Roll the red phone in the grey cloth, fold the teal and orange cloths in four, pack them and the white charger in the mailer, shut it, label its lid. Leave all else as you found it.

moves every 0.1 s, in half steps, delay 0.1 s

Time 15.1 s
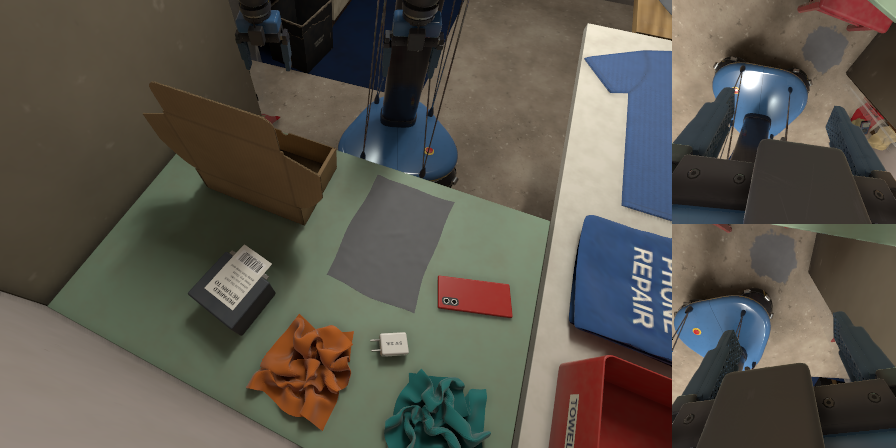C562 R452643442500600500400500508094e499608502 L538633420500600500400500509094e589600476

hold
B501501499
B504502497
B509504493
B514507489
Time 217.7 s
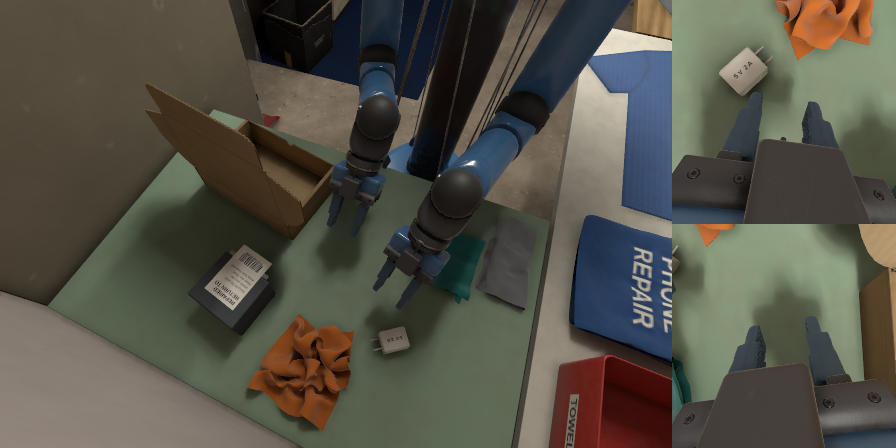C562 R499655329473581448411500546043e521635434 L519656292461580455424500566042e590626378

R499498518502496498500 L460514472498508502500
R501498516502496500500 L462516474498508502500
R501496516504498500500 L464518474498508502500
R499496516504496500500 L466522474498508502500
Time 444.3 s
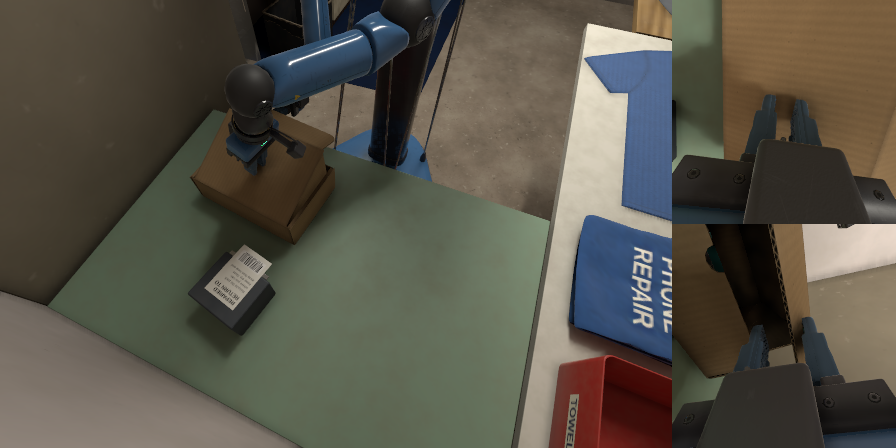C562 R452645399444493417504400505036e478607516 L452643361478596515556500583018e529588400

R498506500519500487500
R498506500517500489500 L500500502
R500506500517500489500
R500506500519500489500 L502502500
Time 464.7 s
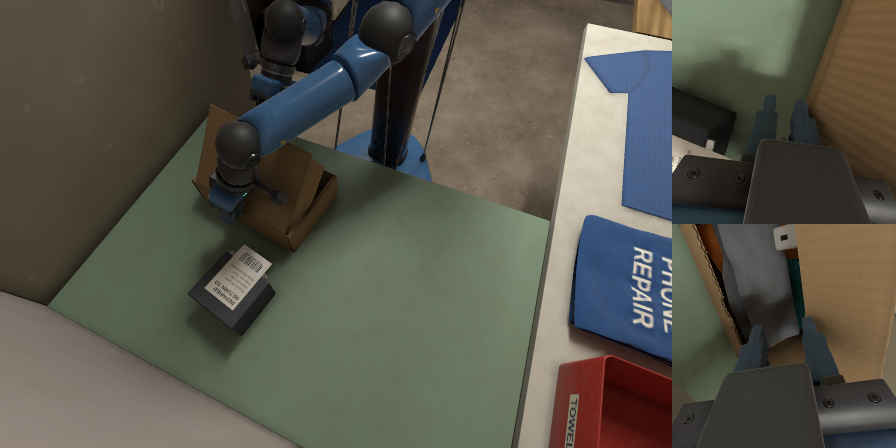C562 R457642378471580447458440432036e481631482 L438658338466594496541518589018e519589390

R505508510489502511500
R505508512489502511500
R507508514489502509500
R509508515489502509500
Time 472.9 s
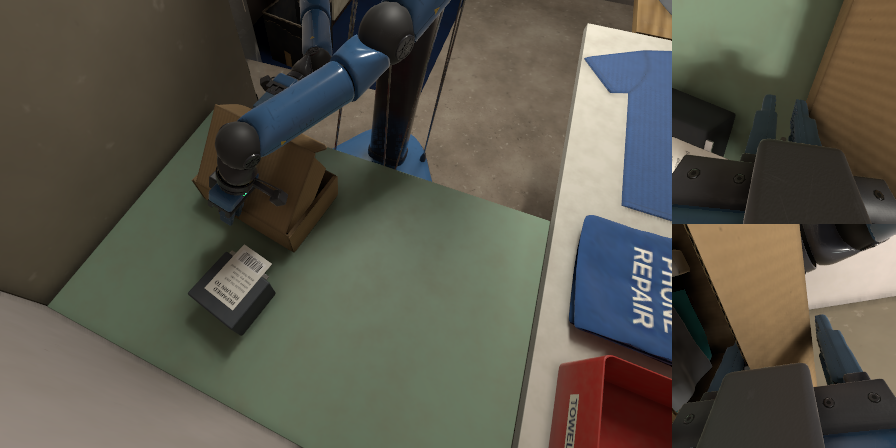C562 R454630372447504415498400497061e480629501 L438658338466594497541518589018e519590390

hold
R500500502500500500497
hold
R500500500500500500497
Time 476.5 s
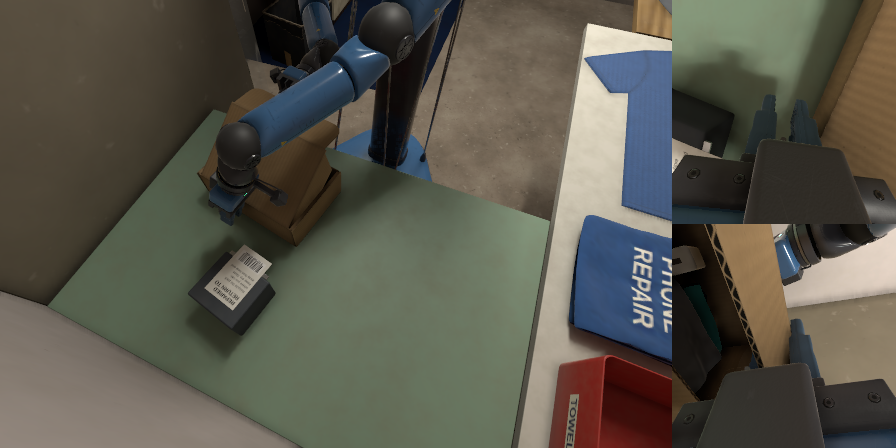C562 R459632380446509416495400492013e477628508 L438659338466594497541518589018e519590390

R506504508504500498497
R504504506
R502502502500498500497
hold
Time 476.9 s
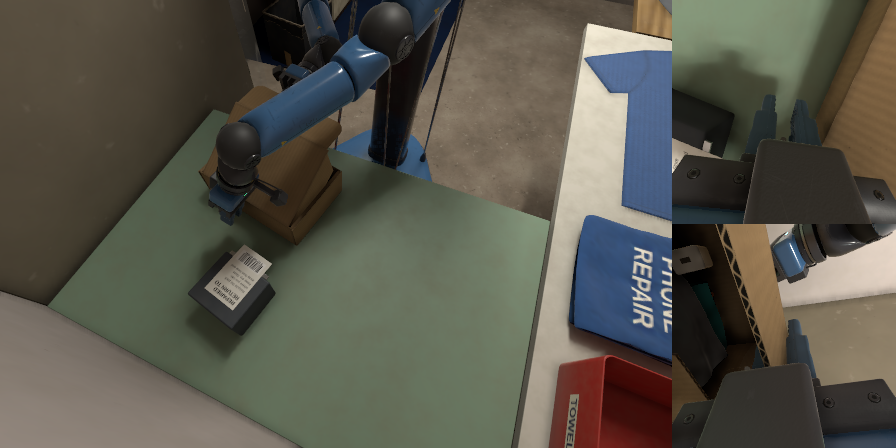C562 R460633381446511416494401491009e477627509 L438658338466594497541518589018e519590390

hold
R500500500
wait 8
R500498500502500500540
R500498500502500500540
R500496500500502500540
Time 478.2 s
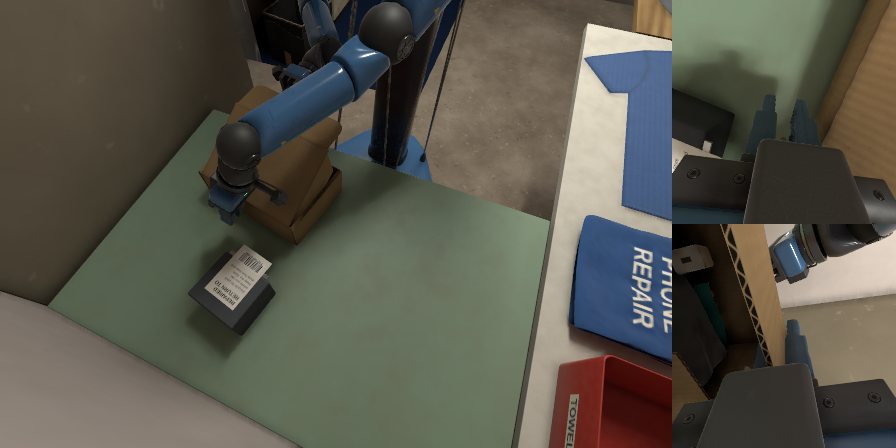C562 R460633381446511416494401491008e477627509 L438658338466594497541518589018e519590390

R500494500500502500540
R500494500500502500539
R500494502
R502494502
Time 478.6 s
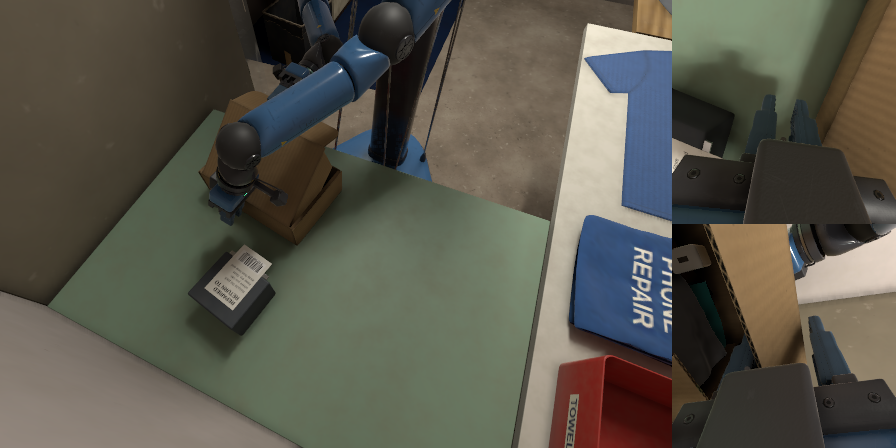C562 R460632381445511417494401491049e477628508 L438658338466594497541518589018e519590390

R504496502
R508498507502502500500 L500500502
R513498517 L502500504
R518498525504500498500 L503498508
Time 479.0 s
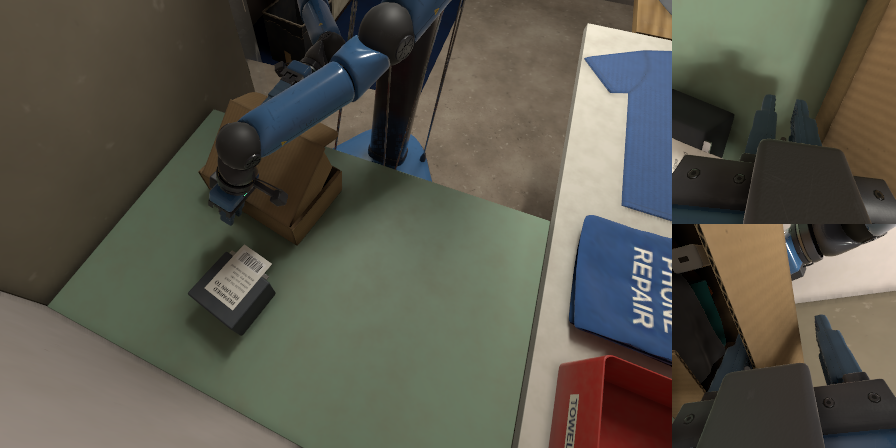C562 R461631383445512418494401490060e475627509 L438659338466594497541518589018e519590390

R524498533 L503498510
R528498536506500496500 L501498510
R528500536510500493500 L501500510
R526500534511500491500 L501500508
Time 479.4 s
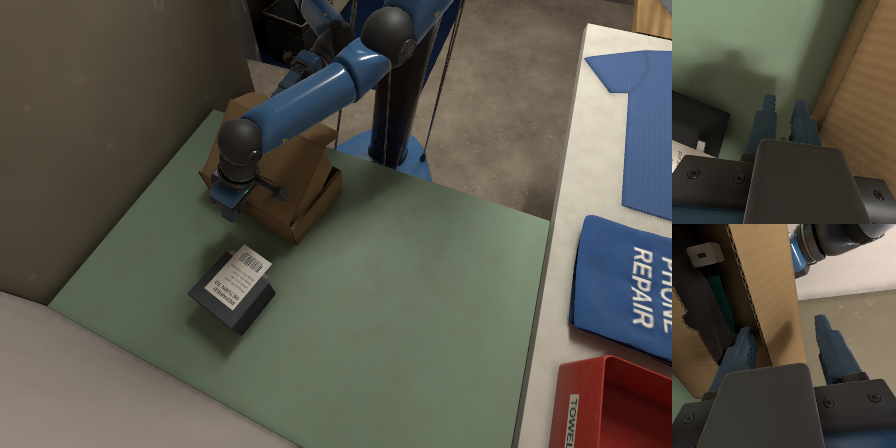C562 R466631390445517418491401486060e472626512 L438658340466594497541518589018e520593392

R524496529511500491500 L503500508
R515490515517500489500 L503498508
R506482504521500487500 L503500508
R502472498523500484500 L501500508
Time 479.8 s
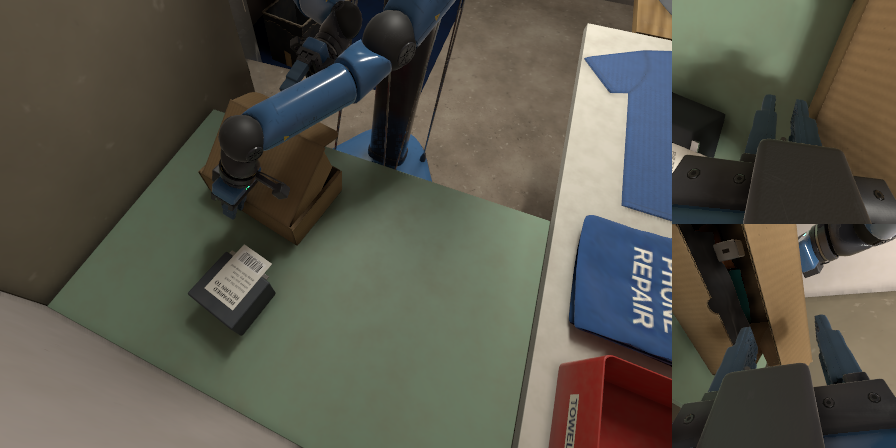C562 R471629395448533421482405473060e469626512 L439658342466594497541518589018e521595393

R502466496525500484500 L501500508
R499468492525500484500 L500498506
R497474490523500484500 L502498504
R495480486523502482500 L502500504
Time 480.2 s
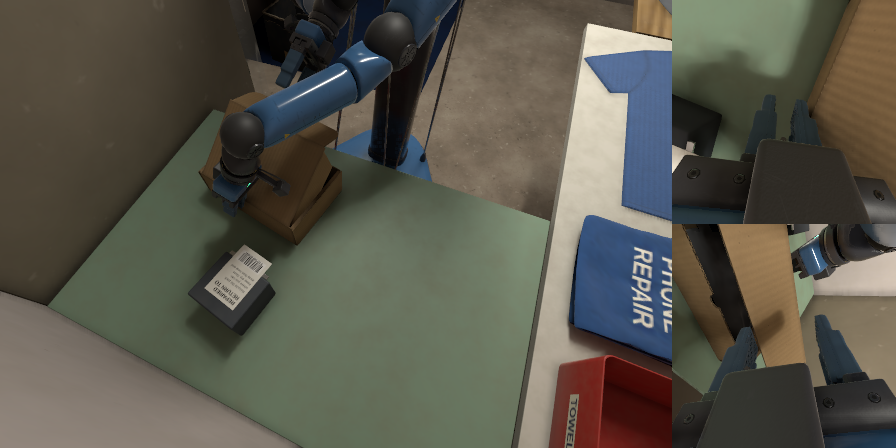C562 R470622393453553429471415456060e475629502 L439658344465594497541518589018e522597394

R493482484523502484500
R491486485519500489500
R493492488513500491500
hold
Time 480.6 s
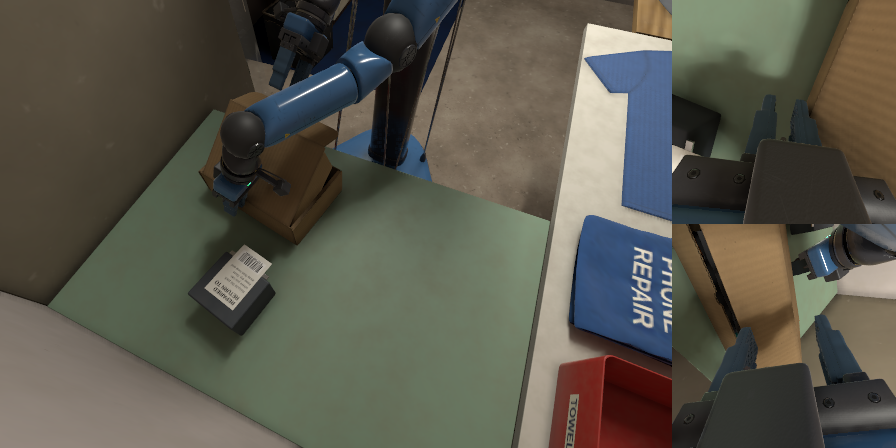C562 R469620390458567438463425445060e481631488 L439658344466594497541518589018e522597395

R500498500502500498500
L500500502
hold
hold
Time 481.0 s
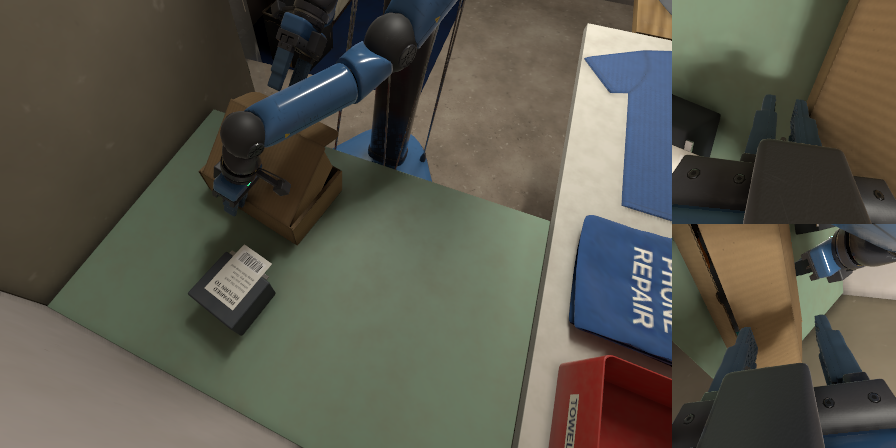C562 R469619390459568439462426444060e481631487 L439658344466594497541518589018e522597395

hold
hold
R494502492500500500481
R487506485
R484508477502500500500
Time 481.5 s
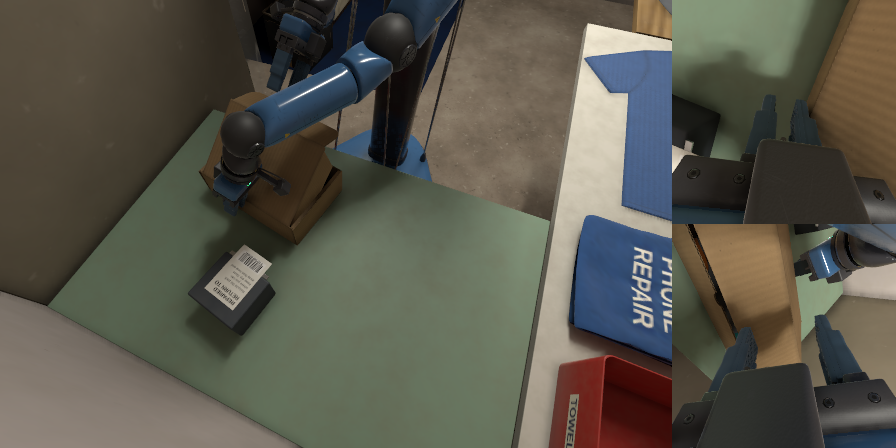C562 R468620388459567439462426444060e481631486 L439658344466594497541518589018e522597395

R484512475
R485514479502500498500
R489516485502500498500
R494518492
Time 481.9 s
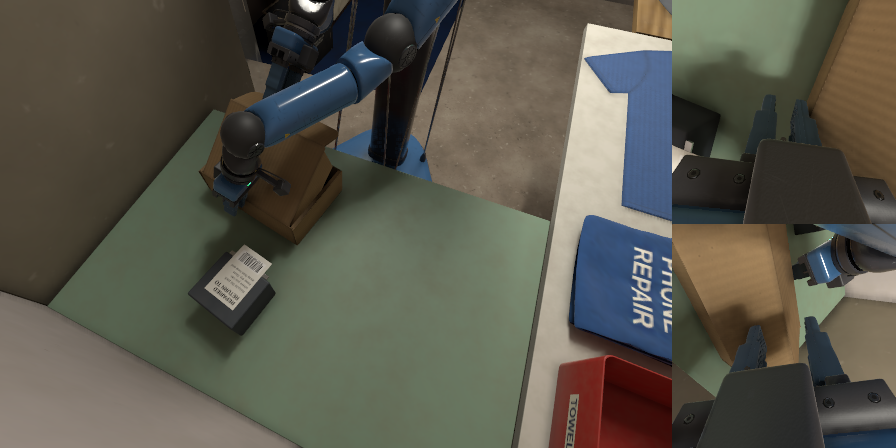C562 R465623384460569440462428443041e481631483 L439658344466594497541518589018e522597395

R498520498502500500500
R500522500504500498500
R502526502504500498500
R500526502502500498500
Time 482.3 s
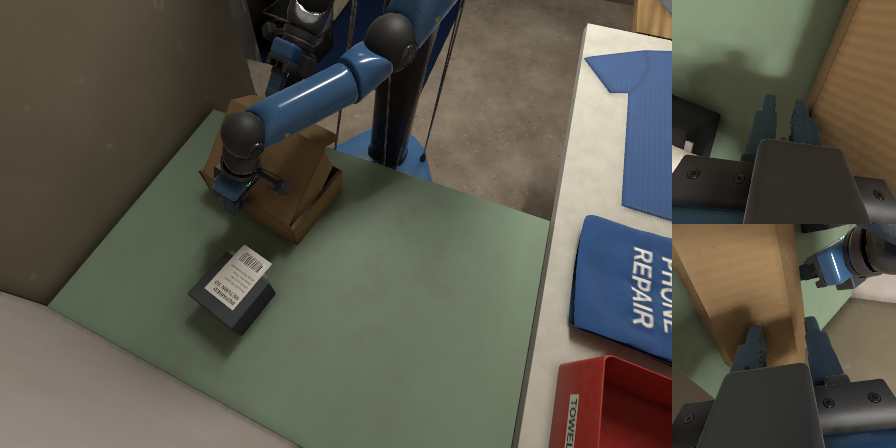C562 R464628383461571441461429441041e481631484 L439658344466594497541518589018e522597395

R500524502502500498500
R500524502
R502522502
R502518504
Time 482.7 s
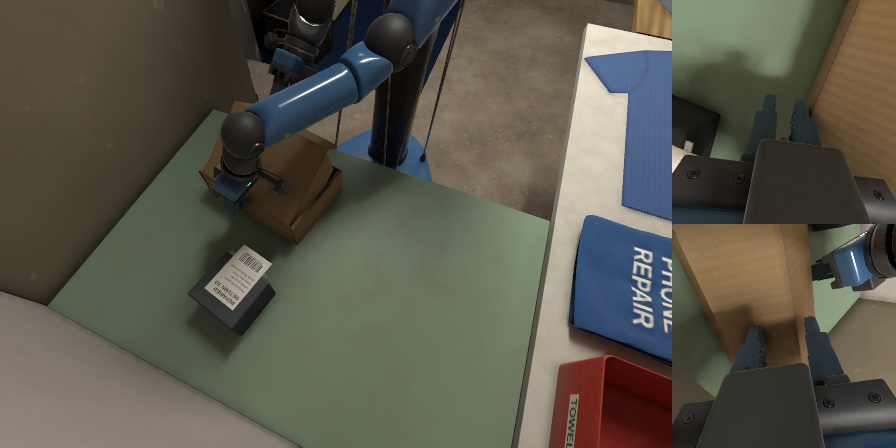C562 R464634383461572442460430440041e481631487 L439658344466594497541518589018e522597395

R502518504
R500518500
R498514498
R496512494
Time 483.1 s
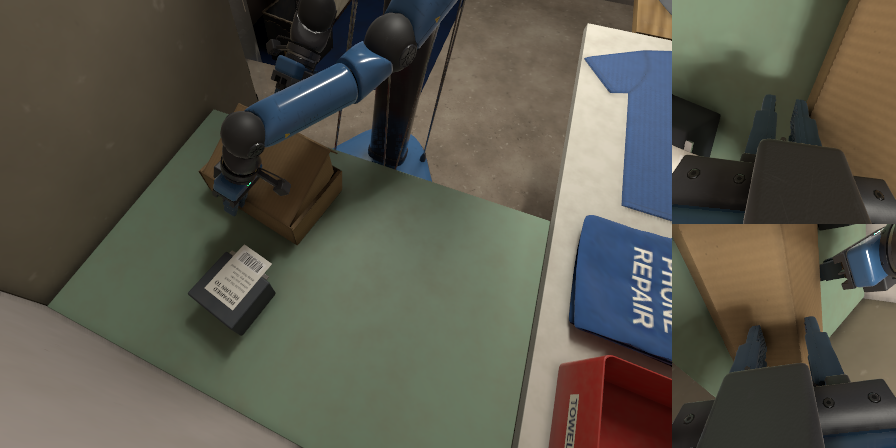C562 R465637384461572442460430440041e481631489 L439658344466594497541518589018e522597395

R495510492
R494510492502500500500
R494508492504500498500
R495506492506500496500
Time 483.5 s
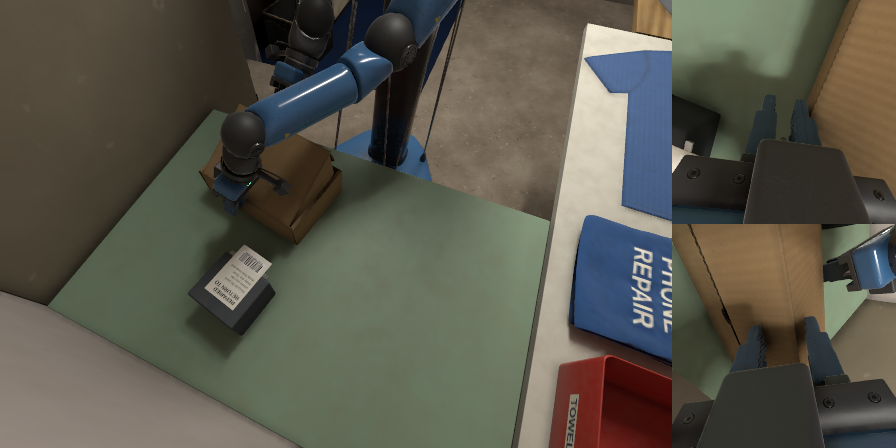C562 R463639382462573443460432439041e481631488 L439658344466594497541518589018e522597395

R495506492508500495500
R495506492506500496500
R498504494504500498500
hold
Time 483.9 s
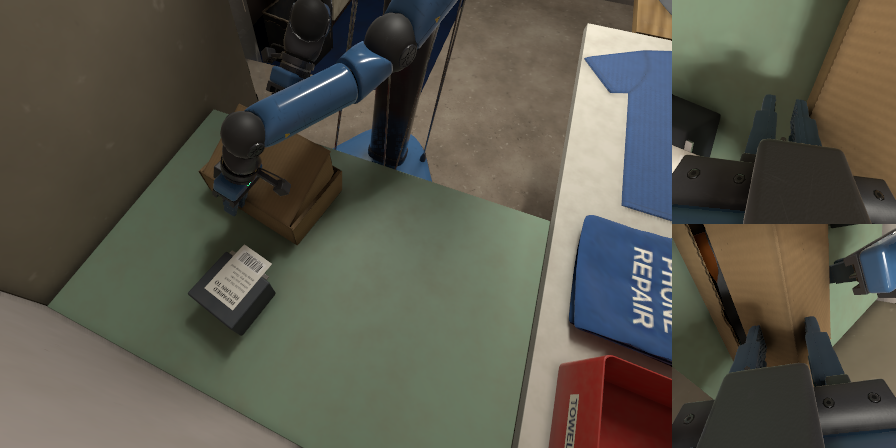C562 R463640381464576447457436436042e481631485 L439658344465594497541518589018e522597395

hold
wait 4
R500504500498500500500
R500508500496500502500
R500512500494500502500
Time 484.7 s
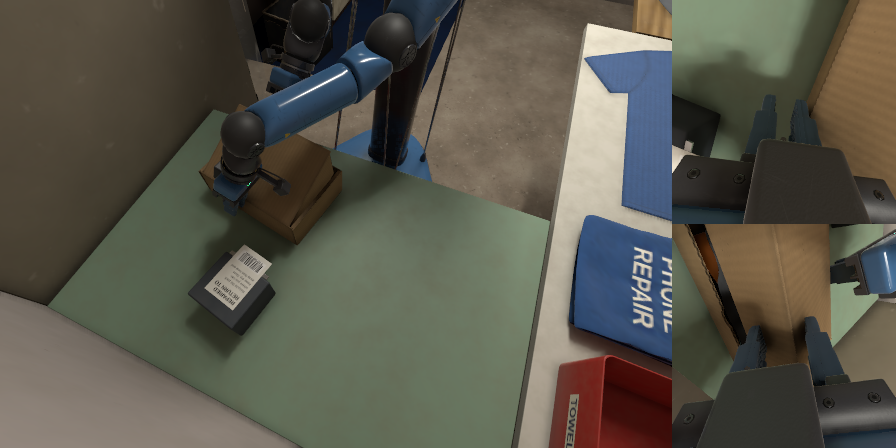C562 R463641381463576446458435437042e481631485 L439658344466594497541518589018e522597395

R500512500494500502500
R502510500496498502500
R502510502494498504500
R502510502494500504500
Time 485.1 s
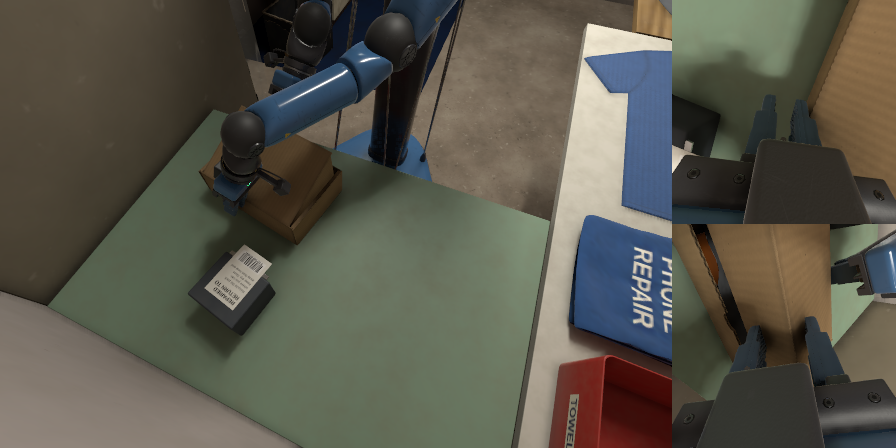C562 R463643381463573443459432439042e481631488 L439658344466594497541518589018e522597395

R502510502494500504500
R502510502492500505500
R502510502492500505500
R502508502494500504500
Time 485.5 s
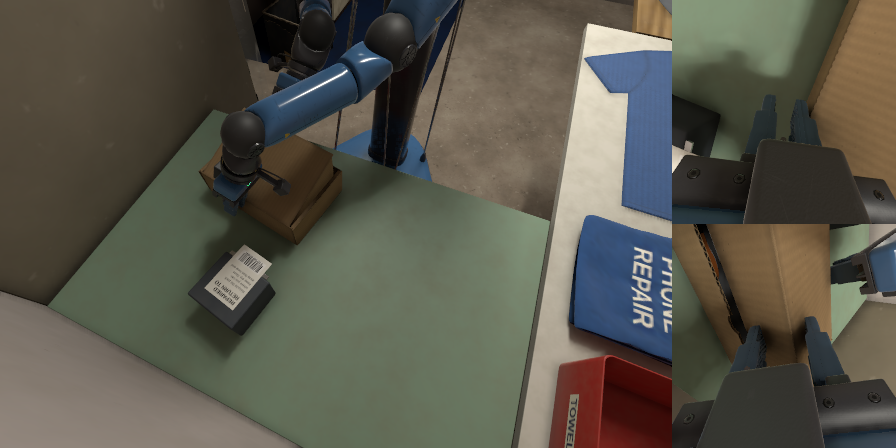C562 R463645382460568439462427443042e480630493 L439658344466594497541518589018e522597395

R502508502494500504500
R502508504492500505500
R502506504
R502504502496500502500
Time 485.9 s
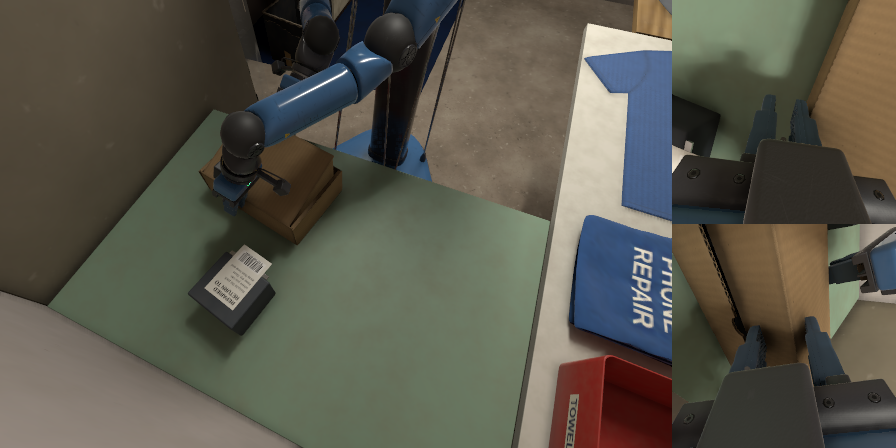C562 R464647383458564436464423447042e480630497 L439658344466594497541518589018e522597395

R500502500
hold
hold
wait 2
R500500500506500498500
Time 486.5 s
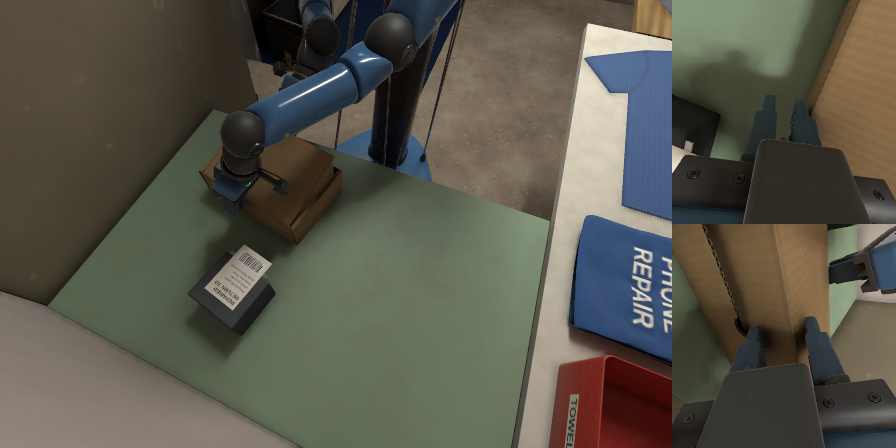C562 R464647383457563436465422448042e479630497 L439658344466594497541518589018e522597395

R500500502510500493500
R502498504513498489500
R502500504519498487500
R502502504521500487500
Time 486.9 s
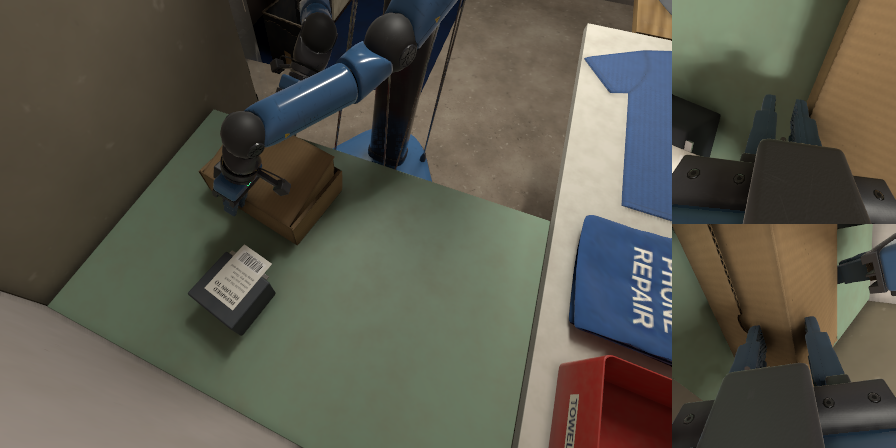C562 R464647384463573442460431439041e480630493 L439658344466594497541518589018e522597395

R502504504521500487500
R502506504521500487500
R502508504519500487500
R502508504515500491500
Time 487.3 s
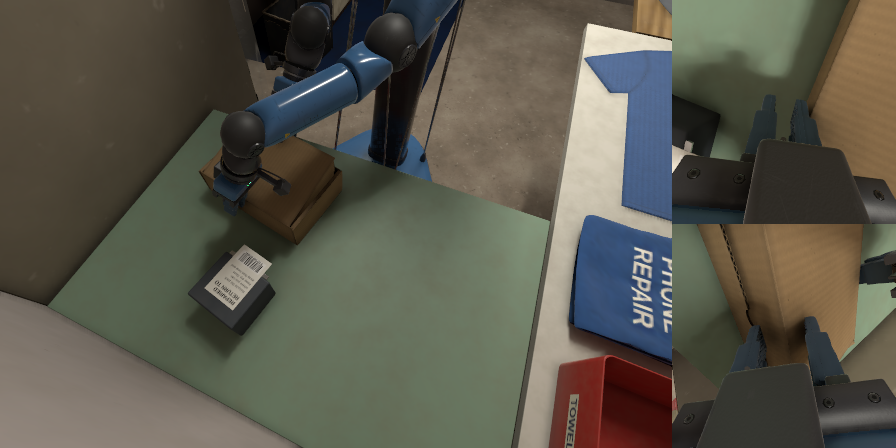C562 R465648384470584454454445430041e481631485 L439658344466594497541518589018e522597395

R502508502512500493500
R502512502
R502514502502500498500
R502516504
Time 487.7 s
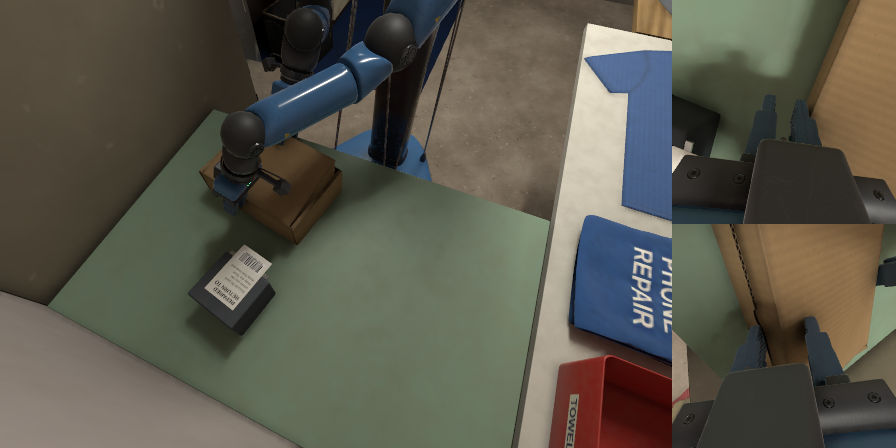C562 R465651385473587459452451427041e481631483 L439658344466594497541518589018e522597395

R502514504502500500500
R502514502
R500512502500500500500
R500510502
